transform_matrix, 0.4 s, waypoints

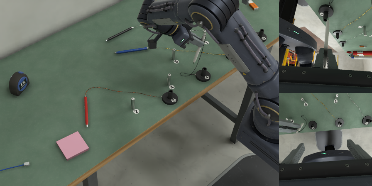R 376 29 274, 0 0 -100, 0 -100 0, 110. L 408 140 167, -37 -68 -63, 88 -47 0, 9. Camera -206 965 1028, 49 -45 -74, -66 -75 2
right matrix: 1.000 -0.001 -0.005 0.376 -0.001 -1.000 -0.001 0.029 -0.005 0.001 -1.000 0.274; gripper: 0.110
left matrix: 0.301 0.880 -0.366 0.408 0.557 -0.474 -0.682 0.140 -0.774 0.002 -0.633 0.167; gripper: 0.009

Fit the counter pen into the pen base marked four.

right matrix: 1.000 -0.001 -0.004 0.377 -0.001 -1.000 0.000 0.029 -0.004 0.000 -1.000 0.274
left matrix: 0.240 0.880 -0.410 0.390 0.446 -0.475 -0.759 0.120 -0.862 -0.001 -0.506 0.157; gripper: 0.000
